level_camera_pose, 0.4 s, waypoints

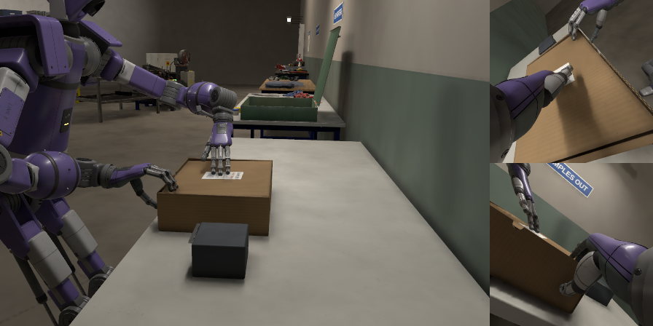R -212 369 1070, 72 69 -6, 68 -73 -6, 60, tips 15 9 125, 21 84 126, 4 84 125, -13 85 122. L -80 349 1296, 1 99 11, -1 -11 99, 26, tips 55 -104 74, 25 -137 104, 3 -153 102, -18 -141 103. Base. Camera 1251, 0 25 97, 100 -1 0
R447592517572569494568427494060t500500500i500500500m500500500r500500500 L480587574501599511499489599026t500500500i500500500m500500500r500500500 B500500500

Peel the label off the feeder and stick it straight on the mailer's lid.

R447593517571570494570428494045i500499499m500490499r500499500 L475589575500599514500486599023i501502502m502504505r501502502
